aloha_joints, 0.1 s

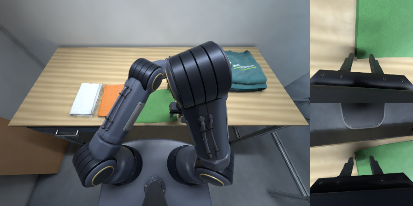R joints -61 48 -60 132 54 35 -39, 321 -123 848, 0 12 -99, 0 99 12, 43. L joints -42 75 -14 53 -9 69 41, 527 -118 848, -1 13 -99, -2 99 13, 43. Torso joints 499. Base. Head 0 60. Camera 39 -1 1495, 50 0 -87, 0 -100 0
[-0.725, 1.312, -0.243, 0.927, -0.152, 1.206, 0.724, 0.39, -1.072, 0.837, -1.054, 2.305, 0.942, 0.604, -0.673, 0.39, 0.499, 0.000, 0.000, 0.000, 0.000, 1.051]

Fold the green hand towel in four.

[-0.716, 1.337, -0.246, 0.931, -0.147, 1.166, 0.745, 0.39, -0.999, 0.857, -0.979, 2.303, 0.998, 0.550, -0.728, 0.39, 0.499, 0.000, 0.000, 0.000, 0.000, 1.051]
